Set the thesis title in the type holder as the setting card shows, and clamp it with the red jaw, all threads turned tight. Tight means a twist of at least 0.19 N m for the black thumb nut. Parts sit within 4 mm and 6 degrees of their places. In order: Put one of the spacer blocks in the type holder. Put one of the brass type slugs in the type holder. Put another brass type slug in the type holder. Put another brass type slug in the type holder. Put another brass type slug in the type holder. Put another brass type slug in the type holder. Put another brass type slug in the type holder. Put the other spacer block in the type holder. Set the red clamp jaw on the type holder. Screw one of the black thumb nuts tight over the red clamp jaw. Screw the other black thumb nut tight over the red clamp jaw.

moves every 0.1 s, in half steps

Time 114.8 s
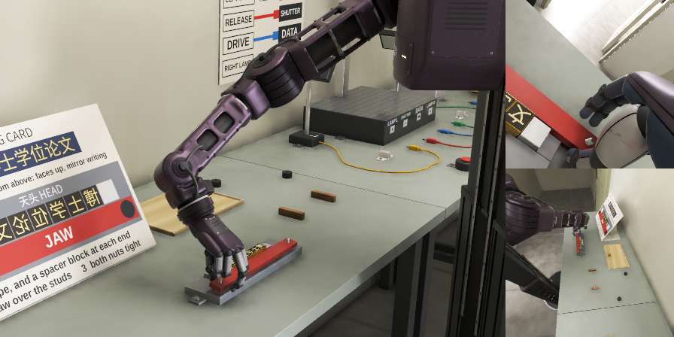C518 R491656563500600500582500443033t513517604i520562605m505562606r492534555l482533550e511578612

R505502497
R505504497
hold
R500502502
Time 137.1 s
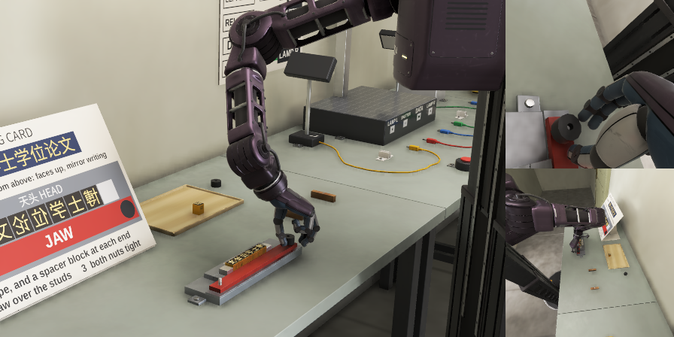C518 R522654606500600500597500525025t512520605i520558606m505558605r492534555l482533550e503565645

R473500552
R469500512
R486498456
R511500427
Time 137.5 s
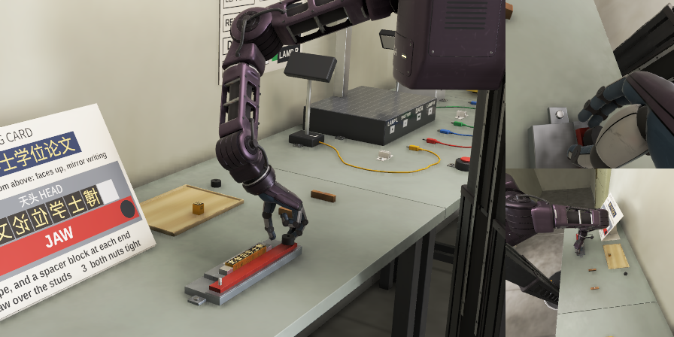C518 R518654610500600500597500525026t513521605i520557606m506561606r492534555l482533550e503564647

R530500441
R534500482
R517500538
R490500569
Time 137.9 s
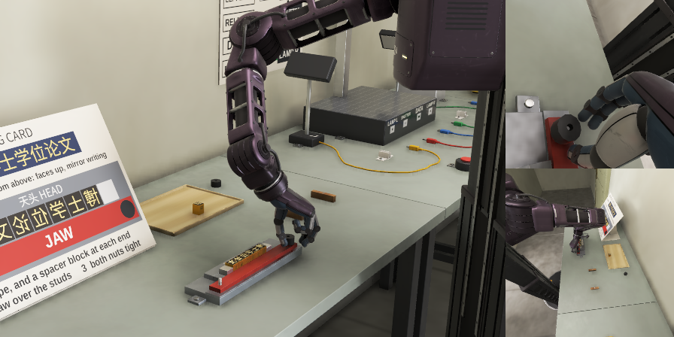C518 R523654606500600500597500525025t512520605i520558606m505558605r492534555l482533550e503565645

R471500551
R469500512
R486498456
R513498427
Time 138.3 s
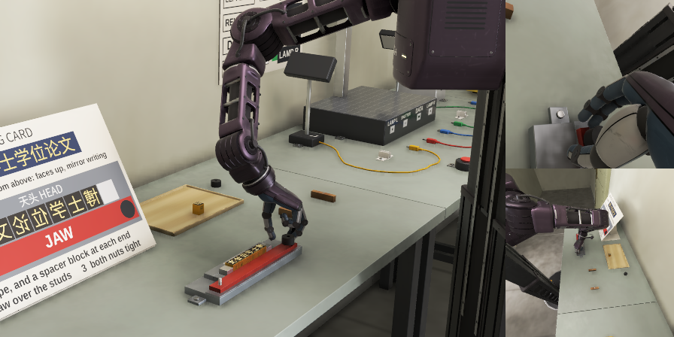C518 R517654612500600499597500525025t513520605i520557606m505559605r492534555l482533550e503564647

R530498441
R534500482i499496499
R517502538
R492500570e502482551
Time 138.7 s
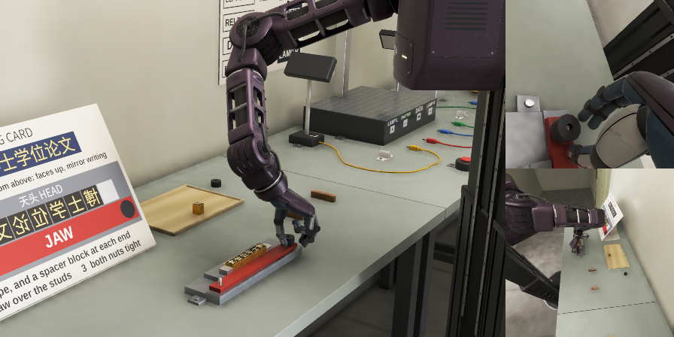C518 R523654606500600500597500525025t512520605i520557605m505558605r492534555l482533550e503565645

R471500551
R469500512
R486500456
R513498427
